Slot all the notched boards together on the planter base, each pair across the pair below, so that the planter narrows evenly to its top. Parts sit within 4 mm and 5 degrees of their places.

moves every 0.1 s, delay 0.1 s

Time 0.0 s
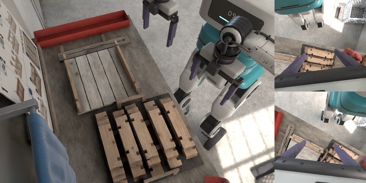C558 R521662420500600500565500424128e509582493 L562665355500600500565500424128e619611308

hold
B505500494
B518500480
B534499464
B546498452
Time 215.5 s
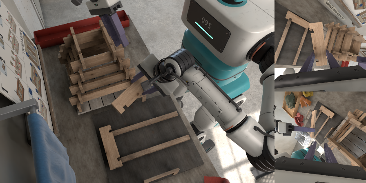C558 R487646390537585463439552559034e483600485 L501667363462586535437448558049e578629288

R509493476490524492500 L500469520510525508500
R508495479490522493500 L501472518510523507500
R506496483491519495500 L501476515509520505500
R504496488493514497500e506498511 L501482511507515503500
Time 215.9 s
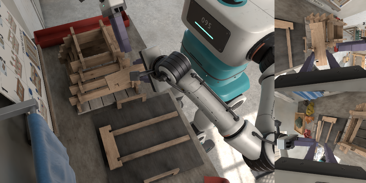C558 R491644380529575440467566567034e485602493 L502654371471575559467434567049e577632289

R502497492496509499500 L501489508505510502500
R501499496498504500500 L501495503
R501500499499501500500
L500499500
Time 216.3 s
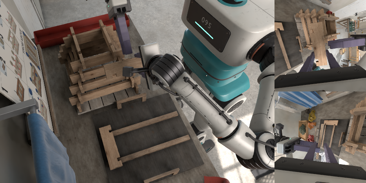C558 R492642377523571433476571567034e487602496 L502650373477570567477429566049e574634290

R500500500
hold
hold
R502505495
R503511490
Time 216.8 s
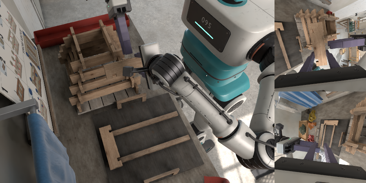C558 R492642377523571433476571567034e487602497 L502650373477571567476429566049e574634290

R504515486501500499500
R505515485
R504513488
R503509491500500500466
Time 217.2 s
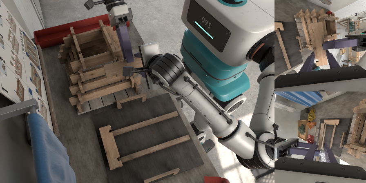C558 R494648372524571434477570567034e484601491 L502650373477571567476429567049e574634290

R502505495
hold
hold
hold
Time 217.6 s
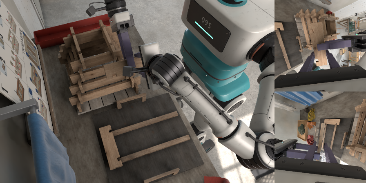C558 R495651369524571434477570567028e484601489 L502650373477571567476429567049e574634290

hold
hold
hold
L500500499500500500523
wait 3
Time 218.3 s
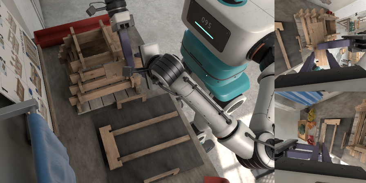C558 R495651369524571434477570567011e484601489 L502650374477570567477429566049e574634291

hold
hold
L500499499
L502494495
